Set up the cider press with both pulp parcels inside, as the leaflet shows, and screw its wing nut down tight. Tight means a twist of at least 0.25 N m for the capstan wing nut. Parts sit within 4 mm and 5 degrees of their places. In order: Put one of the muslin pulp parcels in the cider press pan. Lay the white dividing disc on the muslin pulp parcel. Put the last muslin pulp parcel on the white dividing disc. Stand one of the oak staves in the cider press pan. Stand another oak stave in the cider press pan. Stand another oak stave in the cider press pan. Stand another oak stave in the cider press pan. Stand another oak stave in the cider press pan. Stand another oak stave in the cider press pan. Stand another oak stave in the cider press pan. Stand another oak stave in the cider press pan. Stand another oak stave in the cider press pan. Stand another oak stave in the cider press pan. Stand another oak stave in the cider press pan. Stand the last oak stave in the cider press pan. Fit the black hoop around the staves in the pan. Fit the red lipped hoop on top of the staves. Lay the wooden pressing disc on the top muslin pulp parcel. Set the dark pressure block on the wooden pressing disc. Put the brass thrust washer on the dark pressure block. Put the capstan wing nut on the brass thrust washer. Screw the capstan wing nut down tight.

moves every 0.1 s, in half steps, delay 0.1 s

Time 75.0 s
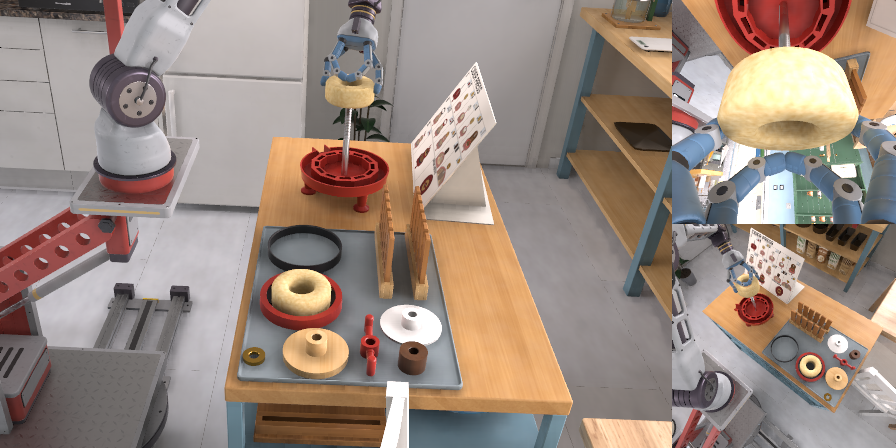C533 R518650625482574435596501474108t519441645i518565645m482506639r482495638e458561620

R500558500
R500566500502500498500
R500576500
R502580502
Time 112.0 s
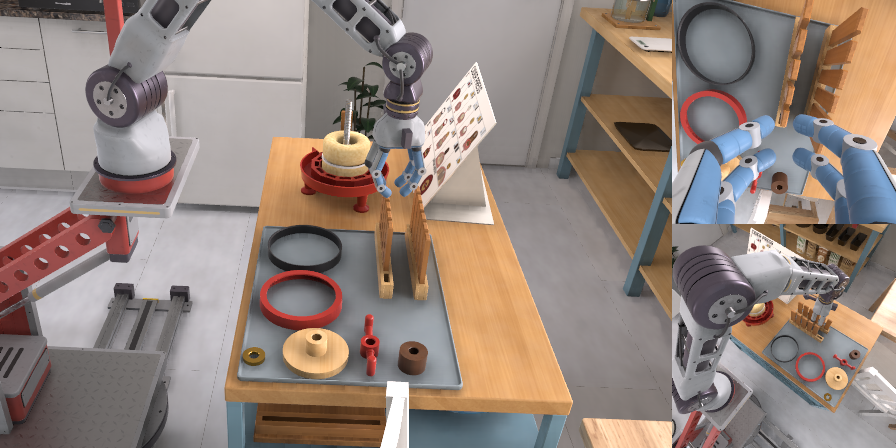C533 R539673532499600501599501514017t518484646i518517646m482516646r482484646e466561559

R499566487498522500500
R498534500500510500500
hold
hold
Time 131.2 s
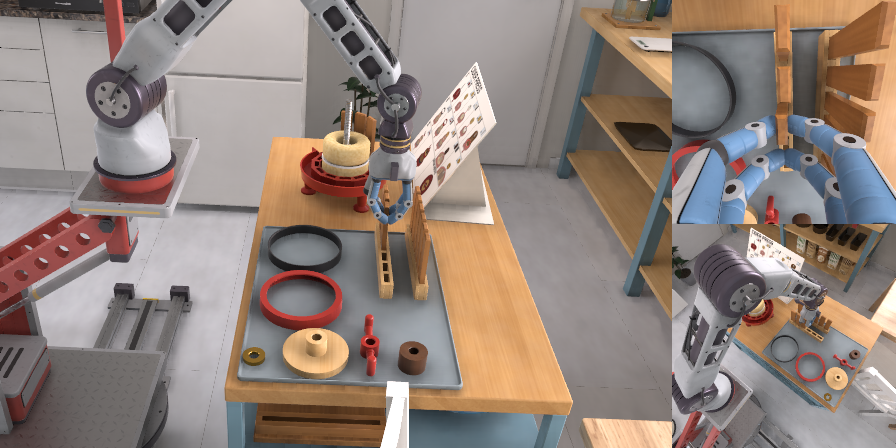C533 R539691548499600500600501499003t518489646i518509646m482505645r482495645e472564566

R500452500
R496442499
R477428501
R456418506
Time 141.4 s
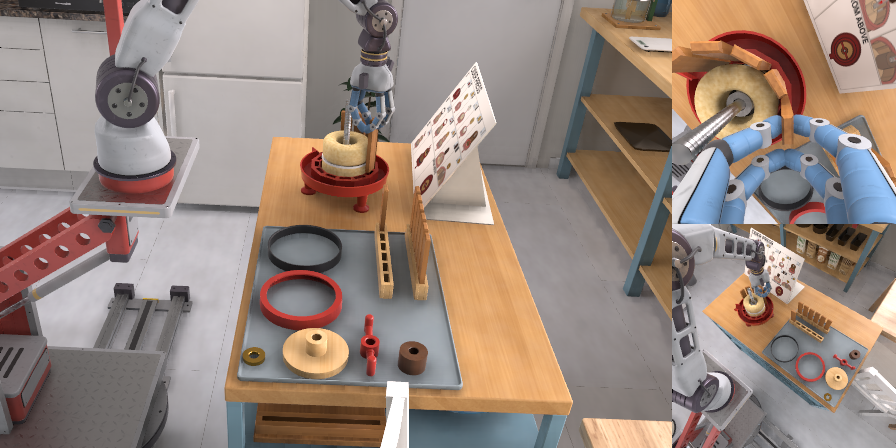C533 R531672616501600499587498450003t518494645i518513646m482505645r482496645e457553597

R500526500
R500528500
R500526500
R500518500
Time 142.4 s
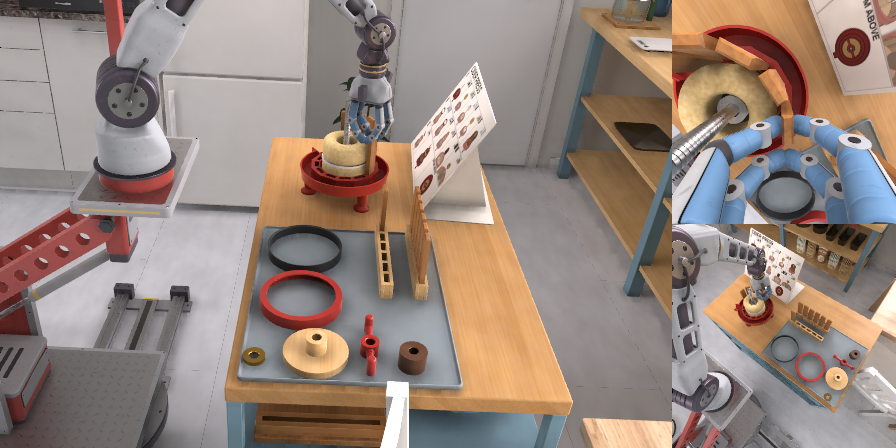C533 R531678616501600499587498450003t518494645i518513646m482505645r482496645e460555598

hold
Rt500501499m500500499r500500499
R500494500t500500499i500500499
R500466500t500495500i500504500m500504500r500496500
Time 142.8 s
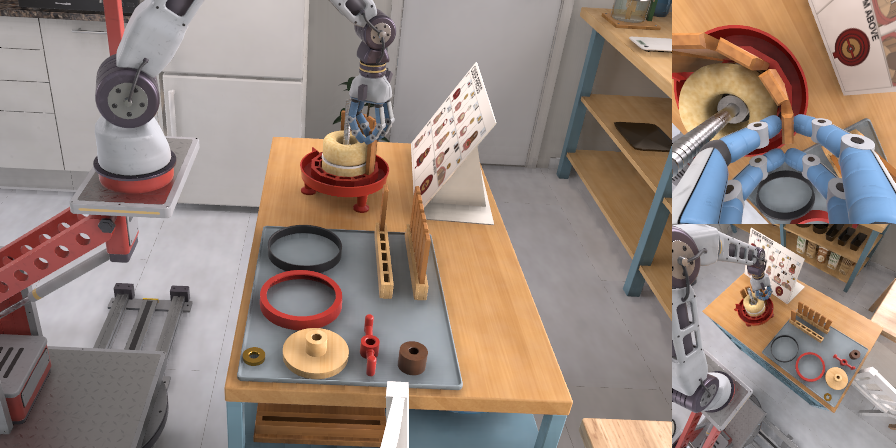C533 R531678616501600499587498450008t518491646i518515647m482507646r482493646e460555598

R500436498500498500500t500492500i500506499m500507500r500492500
R503418486500490500500i500505500m500508501r500492501
R507424471500480502500t500497501i500502500r500494501
R510454439500474502500i500499501
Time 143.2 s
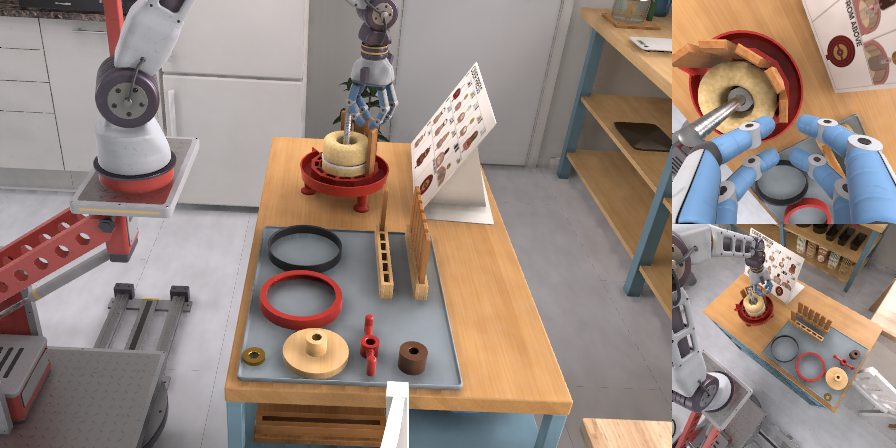C533 R532666614502600499589498454021t518484646i518520646m482514646r482486646e455552596

R514494411500472502500i500498500r500498500
R517526389500472502500i500497500
R518542381500472502500i500497500r500499500
R517548377500472502500m500501500
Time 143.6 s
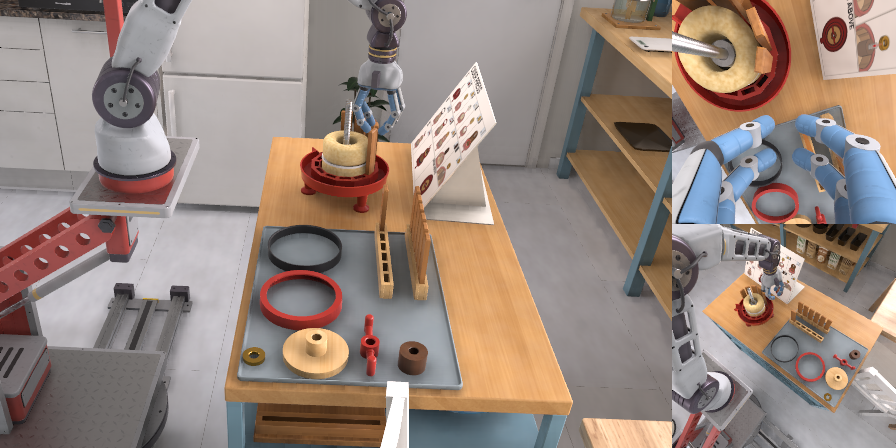C533 R535665596500600499596500472018t518484647i518518646m482516646r482484646e454551590

R517550379500474500500
R516556391500474500500
R515560407500476500500
R511560441500480502500
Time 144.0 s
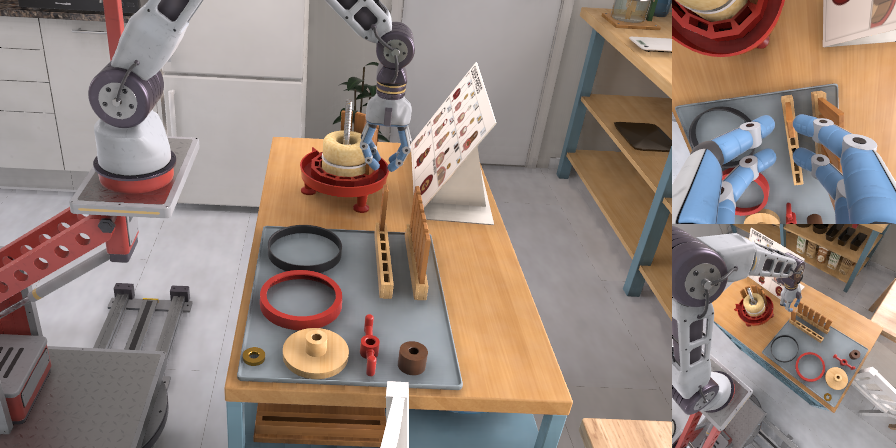C533 R538676573499600501600501490017t518484647i518517646m482516646r482484646e462555580

R506548473500486500500
R503530495498492500500
hold
hold
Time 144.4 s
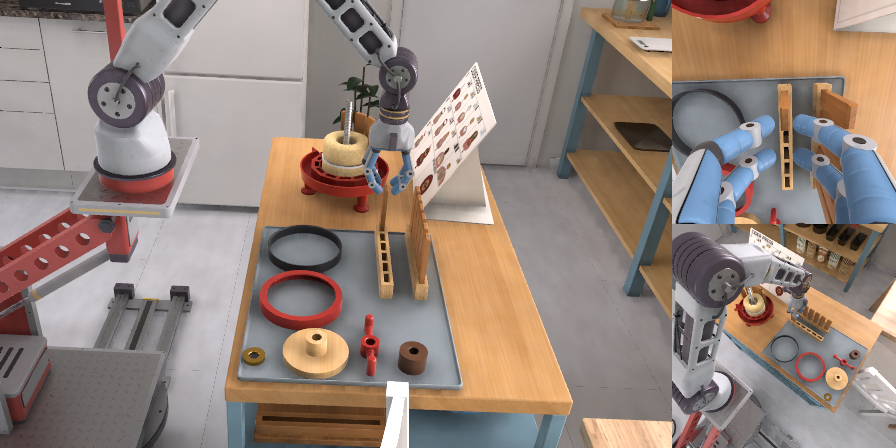C533 R539684567499600500600501499017t518484647i518517646m482517646r482484646e468560576

hold
R500512500
R500526500t500502500i500499500m500499500r500501500
R500536500t500505500i500495500m500496500r500504500
R500532500t500505500
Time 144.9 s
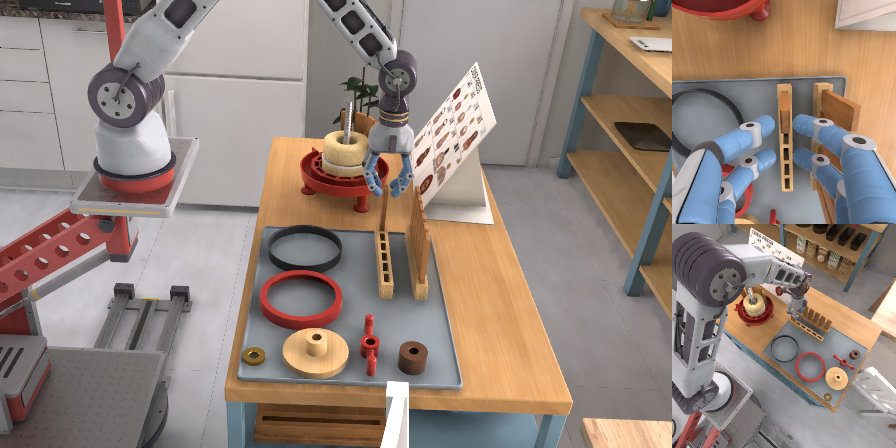C533 R539686567499600500600501499016t518484647i518516646m482516646r482484646e469561576

R500520500t500505500i500495500m500495500r500505500
Rt500505500i500495500m500495500r500505500
Rt500501500i500500499m500495500r500505500
Rt500500499i500500499m500495500r500505500
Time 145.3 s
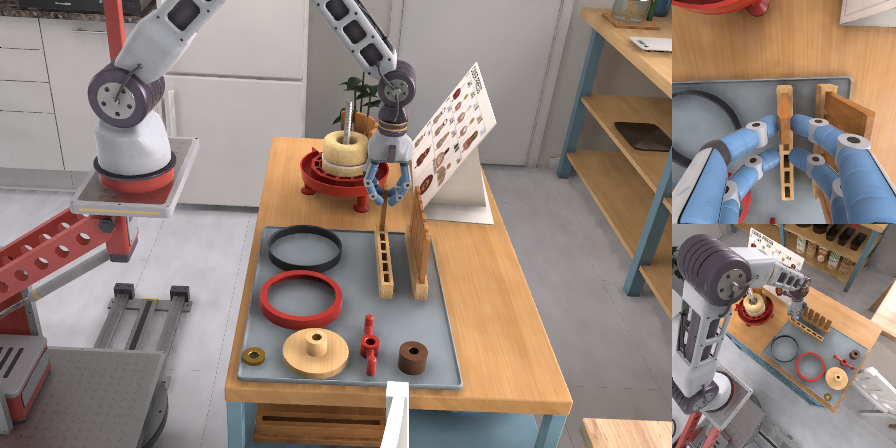C533 R539691567499600500600501499007t518490647i518513647m482511646r482489646e472563575

Rm500495500r500505500
Rt500502500i500498500m500499500r500501500
Rt500515494i500481492m500483491r500517491
R500498500t500526485i500465479m500468477r500532477
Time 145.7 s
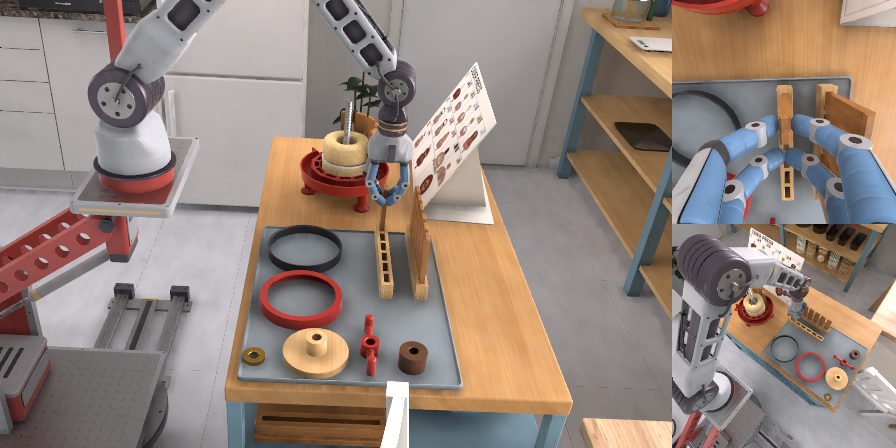C533 R539691567499600500600501499008t518489647i518514647m482507647r482493647e472563575

R500484500t500533478i500456467m500459466r500541466
R500468500t500531479m500460468
R500452500r500539468
R500440502500504500500i500456468
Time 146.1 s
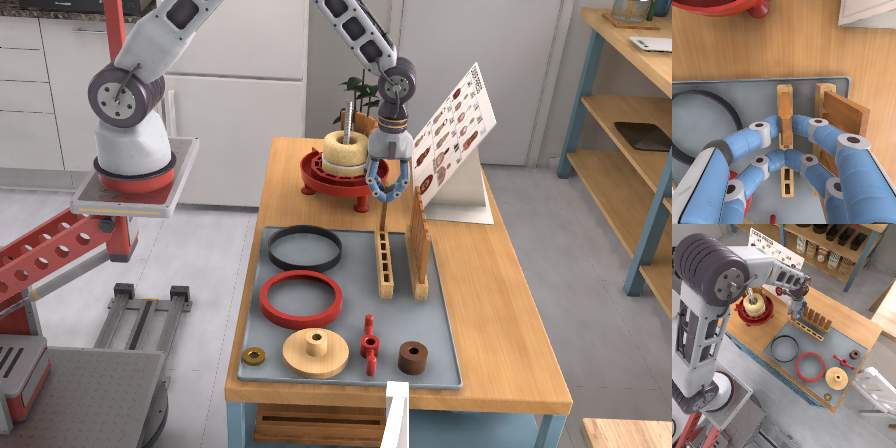C533 R539688567499600500600501499003t518493646i518512646m482505645r482496645e470562575

R493420511500526500500
R487408524500550500500
R474416554500568500500
R463440584502576500500
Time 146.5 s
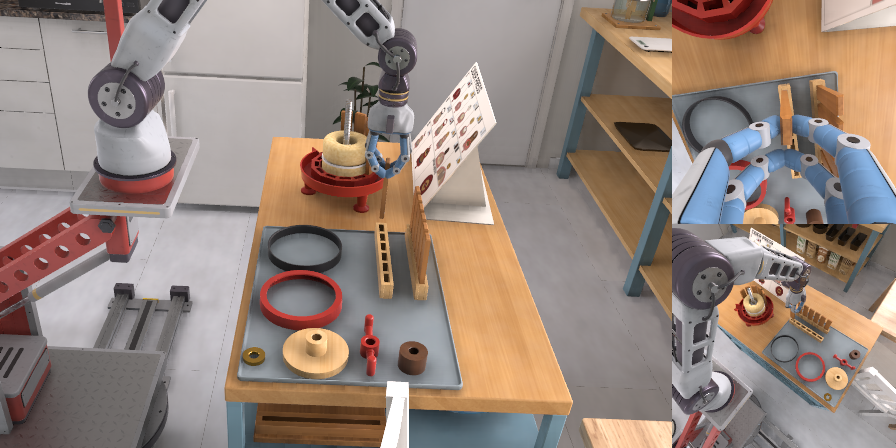C533 R538673569500600500598500482003t518493646i518512646m482505645r482496645e462555577

R457470611502574502500
R456494623500570502500
R459512626500564502500
R464518617500560500500
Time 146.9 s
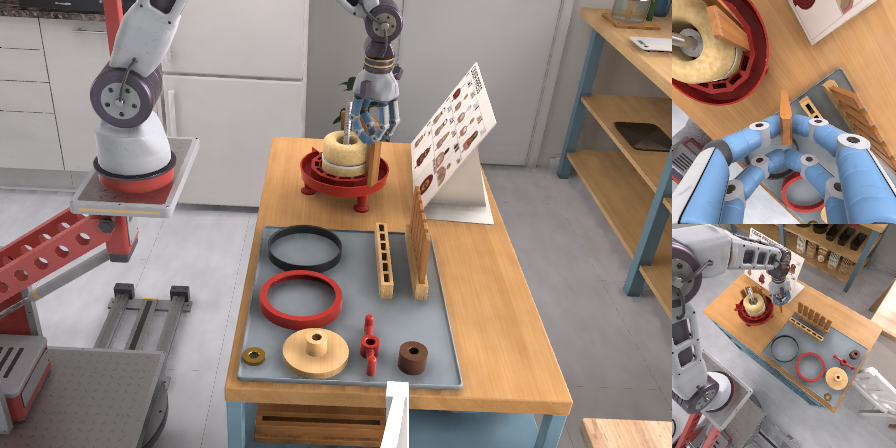C533 R530665589499600500577501437003t518493646i518512646m482505645r482496645e452550586

R476520591502548500500
R486516562502532500500
R495510530502516500500
R499504512
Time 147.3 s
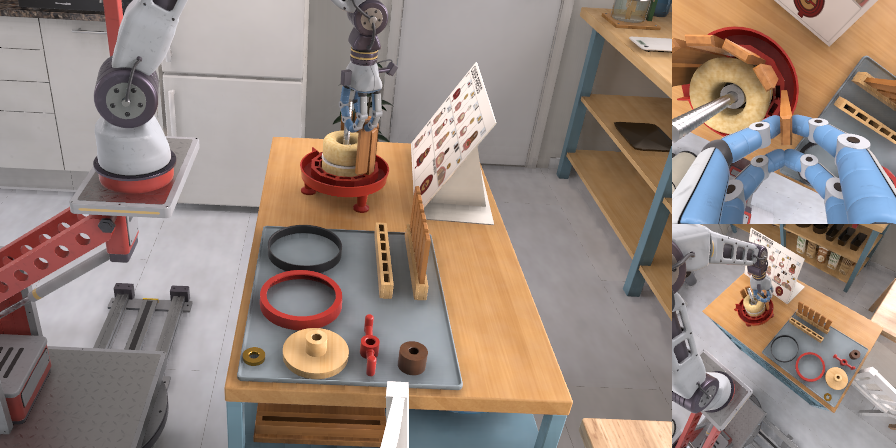C533 R524669609499600500551500414003t518493646i518512646m482505645r482496645e451550594

hold
hold
R499510504
R498518510498500498500
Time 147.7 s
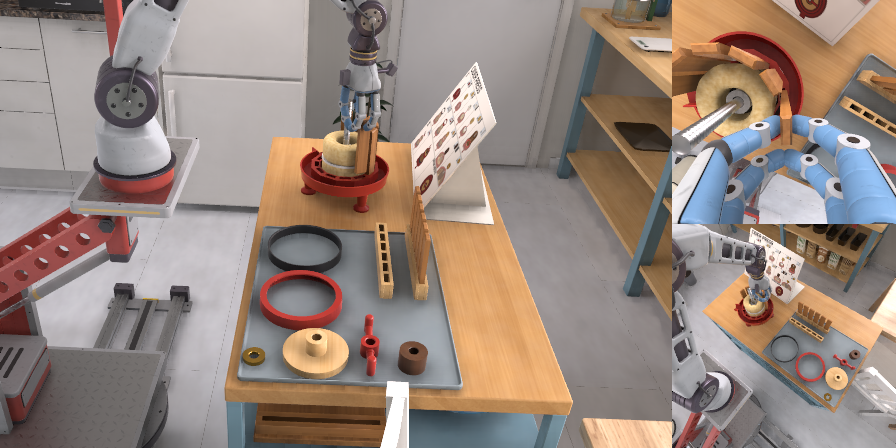C533 R524669610499600500550501413003t518493646i518512646m482505645r482496645e451550594

R498520510
R499514506
R500520500
R498526500
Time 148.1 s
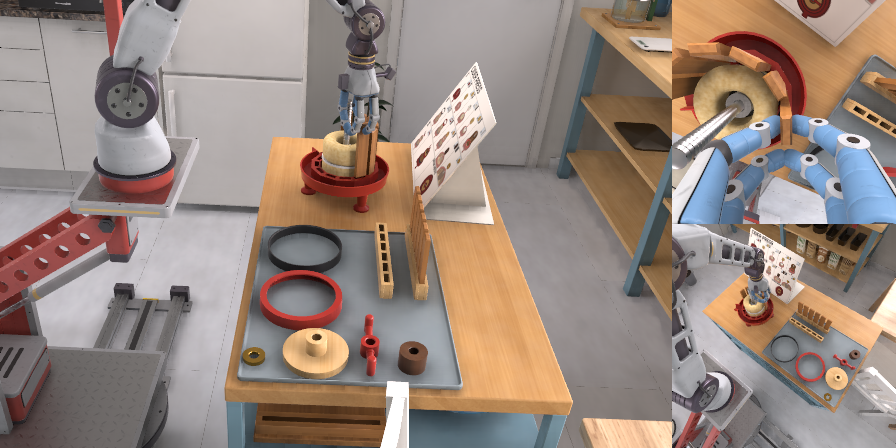C533 R524673612500600499550499413003t518493646i518512646m482505645r482496645e452550595

R500528500
R500526500
R500518500
hold
